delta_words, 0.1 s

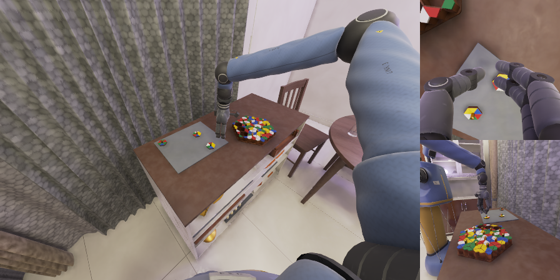R 71 566 679, 0 100 -2, -27 -2 -96, 15, tips 0 -20 177, 15 18 178, -15 18 178. Base. Head -10 42. Camera 662, 0 67 74, 100 0 0

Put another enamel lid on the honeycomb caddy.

R left 53 down 8 near 15 tipleft 1 close 1t500500499i500500500m500500500 B500500500
